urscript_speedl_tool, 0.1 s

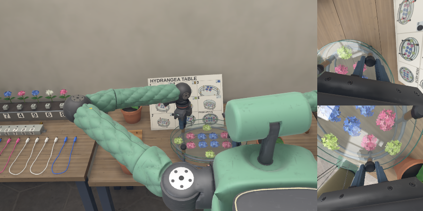R 296 1031 1053, 0 100 0, 66 0 75, 28. L 53 1031 1221, 0 100 0, 44 0 90, 28. Camera 1168, -4 59 81, 100 7 0

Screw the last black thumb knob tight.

speedl(in_tool([0.003, 0.002, 0.001, 0.01, 0.00, 2.09]), a=5) # right
rq_move(255) # right
speedl(in_tool([-0.001, -0.004, -0.004, 0.00, 0.01, 2.10]), a=5) # left
rq_move(255) # left
